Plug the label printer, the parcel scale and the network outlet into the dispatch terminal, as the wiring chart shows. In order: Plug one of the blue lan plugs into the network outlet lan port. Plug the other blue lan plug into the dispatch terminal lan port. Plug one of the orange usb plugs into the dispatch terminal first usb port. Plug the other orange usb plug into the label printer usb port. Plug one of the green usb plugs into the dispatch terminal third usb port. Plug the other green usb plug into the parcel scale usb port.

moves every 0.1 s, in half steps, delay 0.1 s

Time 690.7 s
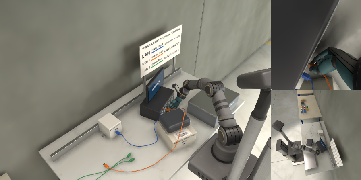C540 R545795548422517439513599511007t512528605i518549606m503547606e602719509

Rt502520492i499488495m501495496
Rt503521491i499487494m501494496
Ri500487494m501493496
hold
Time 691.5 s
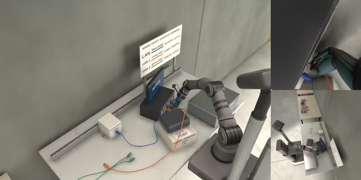C540 R545795548423517439514599510004t513531604i519547605m504548605e602720509

R488494505491504484500i497474485
R484494506491506484500t507538476
R481494506492508485500
R480496508495508491500
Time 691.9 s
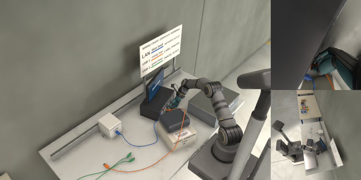C540 R544795549423520439521598506003t511532603i518547605m504548605e600720509

R477496507497508494500
R476496506t510536476i498473484m501482490
Rt510536476m501483491
R477496507501500501500
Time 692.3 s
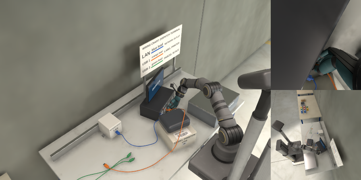C540 R544795549422523442526597503003t508533603i517548605m503550606e598721509

R480496508
R481496506501498504500
hold
R483496505
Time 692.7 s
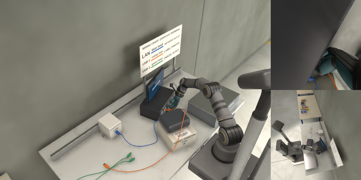C540 R543795550423523441526596503003t506534602i518548605m500550606e598722510

R483496505501500501500
hold
hold
R487496501t512533480i498474486m505483492
